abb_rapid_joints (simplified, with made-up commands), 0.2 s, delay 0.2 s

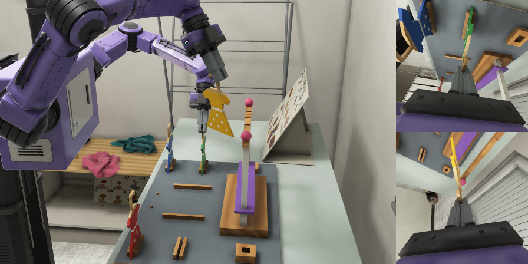R joints 147 14 63 89 79 107 -104, 514 -67 451, 43 -29 -86, 72 67 14, 5. L joints 129 71 39 109 -32 -74 -54, 451 264 176, -5 -50 -87, 100 -9 0, 5. Torso joints 733. Base. Camera 521 -1157 740, -5 93 -37, 100 5 -1
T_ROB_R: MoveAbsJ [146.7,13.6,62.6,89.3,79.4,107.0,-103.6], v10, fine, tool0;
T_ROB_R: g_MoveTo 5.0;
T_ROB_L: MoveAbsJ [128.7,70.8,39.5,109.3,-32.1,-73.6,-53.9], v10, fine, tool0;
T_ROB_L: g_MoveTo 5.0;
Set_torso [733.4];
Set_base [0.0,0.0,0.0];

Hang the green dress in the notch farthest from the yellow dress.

T_ROB_R: MoveAbsJ [140.3,-2.5,64.9,65.3,76.3,97.8,-121.1], v500, fine, tool0;
T_ROB_R: g_MoveTo 0.0;
T_ROB_L: MoveAbsJ [131.9,71.5,40.3,109.8,-30.1,-77.8,-50.7], v80, fine, tool0;
T_ROB_L: g_MoveTo 0.4;
Set_base [0.1,0.0,0.0];
